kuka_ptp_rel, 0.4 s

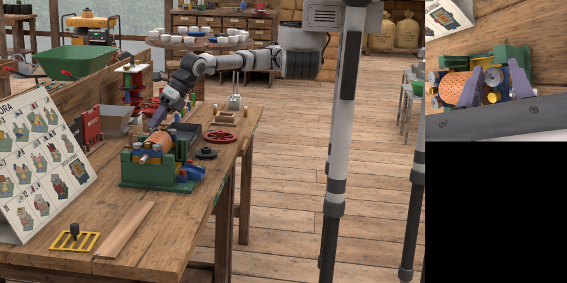R joints 81 83 -95 136 -107 54 57, 666 23 933, 46 44 -78, 12 -89 -43, 34. Torso joints 667. Base. Camera 191 1586 1399, 17 -94 -30, -98 -19 2

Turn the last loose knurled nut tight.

PTP_REL {A1 2.89, A2 0.28, A3 0.02, A4 -0.60, A5 2.76, A6 -0.76, A7 -4.23}
GRIP(33.2)
SET_base({forward -0.1, left 0.2, turn_left 0.05})
